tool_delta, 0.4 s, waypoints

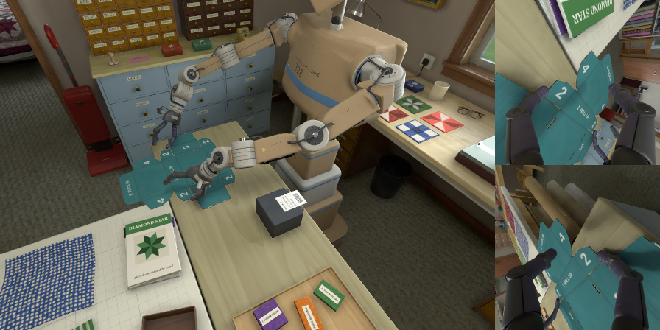R -359 742 884, -40 71 -58, 39 71 59, 63, tips 0 -42 146, 0 39 146. L -230 730 617, -70 71 5, -71 -70 5, 96, tips 0 58 146, 0 -55 147. Base. Camera 781, 0 70 71, 100 0 0

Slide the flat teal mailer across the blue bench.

R481515482500500500506i500507500 L488482482499500500510t500500500i500490499 B500500500
